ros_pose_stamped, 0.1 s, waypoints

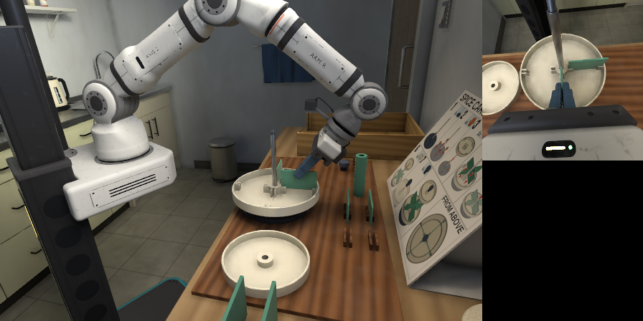R 313 -440 110, -33 54 -77, 85 52 0, 3. Base. Camera -226 -860 428, 60 71 -38, 74 -67 -8
pose: {position: {x: 0.3132, y: -0.4399, z: 0.1104}, orientation: {x: -0.460, y: -0.822, z: -0.164, w: 0.294}}
gripper: {position: 0.0030}
base: {forward: 0.0000, left: 0.0000, turn_left: 0.000}

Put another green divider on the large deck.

pose: {position: {x: 0.3133, y: -0.4399, z: 0.0982}, orientation: {x: -0.455, y: -0.825, z: -0.162, w: 0.294}}
gripper: {position: 0.0000}
base: {forward: 0.0005, left: 0.0000, turn_left: 0.000}
